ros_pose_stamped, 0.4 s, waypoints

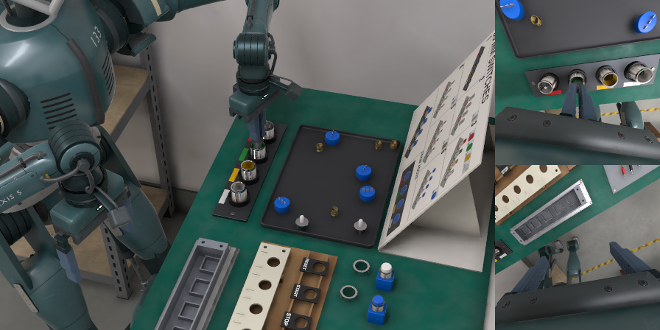R 379 -243 240, 0 0 -100, 0 -100 0, 110. L 324 262 76, 1 0 -100, -7 -100 0, 7. Base. Camera 1076 -783 1195, -44 58 -68, 82 57 -4
right_pose: {position: {x: 0.3793, y: -0.2432, z: 0.2403}, orientation: {x: -1.000, y: 0.000, z: 0.000, w: 0.000}}
right_gripper: {position: 0.1100}
left_pose: {position: {x: 0.3241, y: 0.2615, z: 0.0758}, orientation: {x: -0.999, y: 0.033, z: -0.004, w: 0.002}}
left_gripper: {position: 0.0066}
base: {forward: 0.0000, left: 0.0000, turn_left: 0.000}

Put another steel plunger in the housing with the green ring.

right_pose: {position: {x: 0.3795, y: -0.2432, z: 0.2402}, orientation: {x: -1.000, y: 0.000, z: 0.000, w: 0.000}}
left_pose: {position: {x: 0.3240, y: 0.2616, z: 0.0663}, orientation: {x: -0.999, y: 0.033, z: -0.004, w: 0.002}}
left_gripper: {position: 0.0044}
